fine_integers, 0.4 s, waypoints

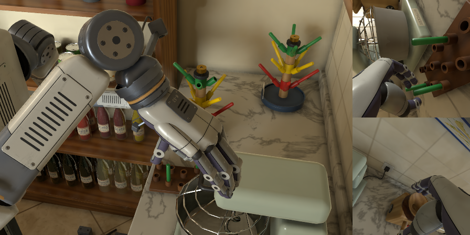R 619 -87 555, 0 0 -100, 100 0 0, 96, tips 15 -12 123, 21 106 124, 4 106 125, -13 107 122, -28 104 102. L 468 387 105, 66 34 -67, -46 89 0, 26, tips 15 -26 124, 24 -67 125, 6 -67 125, -10 -41 65, -21 -39 60. Base. Camera 740 -461 969, -28 72 -63, 93 36 -1
61903,-8664,55495,-22215,-22212,3,9600,1493,-1202,12307,2112,10564,12424,394,10633,12532,-1255,10668,12163,-2814,10436,10223,46818,38696,10525,-5445,22500,2411,2596,1487,-2625,12442,2385,-6705,12528,625,-6737,12550,-980,-4078,6550,-2140,-3949,5967,0,0,0

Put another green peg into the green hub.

61883,-8654,55507,-22215,-22212,2,9600,1492,-1200,12307,2112,10562,12425,393,10631,12533,-1256,10666,12164,-2814,10435,10224,47439,39128,9216,-5442,22494,2406,1198,1596,-3706,12245,2288,-6010,12434,626,-5970,12359,-980,-4078,6350,-2140,-3950,5767,0,0,-2
